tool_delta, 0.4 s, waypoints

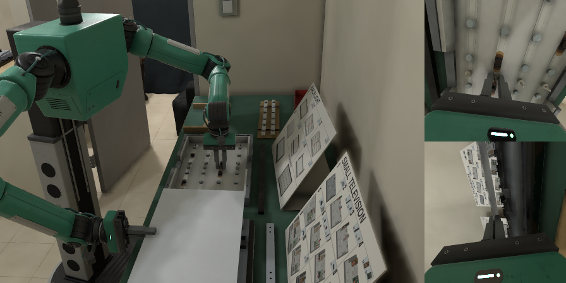R -204 741 927, 99 1 -10, -1 100 1, 2. L -12 792 1358, 0 100 -1, -99 0 11, 14. Base. Camera 814, -3 46 89, 100 5 0

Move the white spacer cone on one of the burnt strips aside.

R500500500501499500498 L500501493500500500487 B500500500
